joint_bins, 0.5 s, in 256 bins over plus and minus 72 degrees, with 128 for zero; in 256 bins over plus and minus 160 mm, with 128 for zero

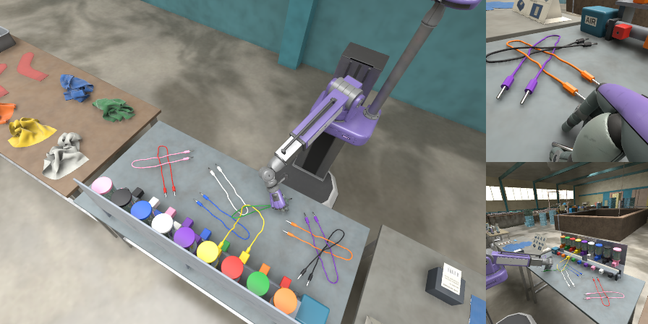R joints 16 67 100 48 -73 -54, 579 11 15, -36 43 -83, 83 56 -7, 9, tips 15 28 122, 15 67 123, 6 36 87, -9 31 79, -18 32 70. Torso joints 704. Base. Camera 1257 62 1309, -50 -25 -83, -52 85 6

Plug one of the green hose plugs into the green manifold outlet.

131 128 130 128 126 126 25 128 128 128 128 128 128 128 128 128 128 128 128 128 128 128 128 128 128 128
